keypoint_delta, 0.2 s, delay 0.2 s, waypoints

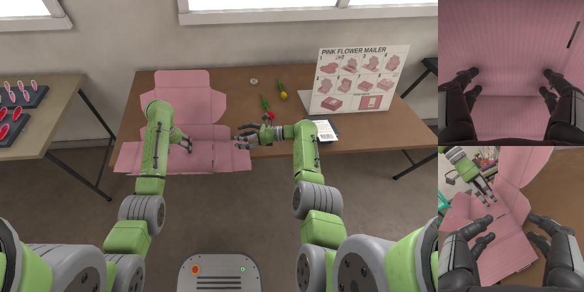R 87 644 500, -90 39 22, 34 28 90, 59, tips 18 -38 147, 18 37 147, -18 38 147, -18 -38 147. L -192 687 471, 0 99 14, -100 0 0, 111, tips 18 64 147, 18 -63 146, -18 -63 147, -18 63 147. Base. Head 0 55. Camera 1466, 0 82 57, 100 0 0

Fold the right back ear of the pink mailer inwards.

R446506532496494523520522509t500499500i500500500m500500500r500500500 L500512496514499500484500500t500493502i500510502m500500500r500500500 B500500500 E499500
